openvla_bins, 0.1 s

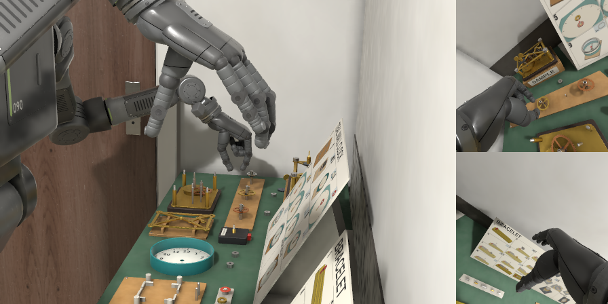R -22 -24 738, -2 96 28, 99 6 -12, 96, tips 15 -12 123, 21 106 124, 4 106 125, -13 107 122, -28 104 102. L 21 34 1734, 4 95 30, -100 5 -2, 6, tips 15 -32 124, 16 -62 125, 7 -43 73, -10 -40 65, -22 -39 59. Base. Camera 621, 2 -96 -28

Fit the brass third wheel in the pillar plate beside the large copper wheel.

128 128 128 128 128 128 255 128 128 128 128 128 128 128 128 128 128 128 128 128 128 128 133 131 129 127 128 128 17 128 128 128 128 128 128 128 128 128 128 128 128 128 128 128 128 128 128
